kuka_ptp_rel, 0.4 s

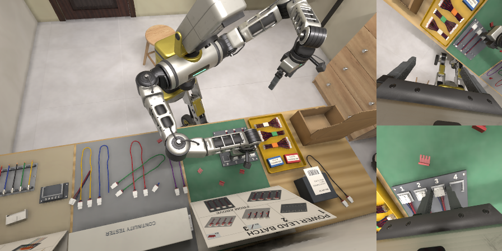R joints 89 16 -93 83 90 -87 92, 472 -27 25, 0 0 -100, -43 -90 0, 34. L joints -26 136 57 99 -46 100 -134, 367 226 305, 0 0 -100, 0 -100 0, 110. Torso joints 303. Base. Camera 543 -455 914, -33 34 -88, 61 79 8

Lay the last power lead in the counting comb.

R: PTP_REL {A1 2.23, A2 3.45, A3 1.86, A4 3.94, A5 1.77, A6 -2.64, A7 0.93}
L: PTP_REL {A1 0.03, A2 0.08, A3 0.03, A4 0.03, A5 0.05, A6 -0.01, A7 0.08}
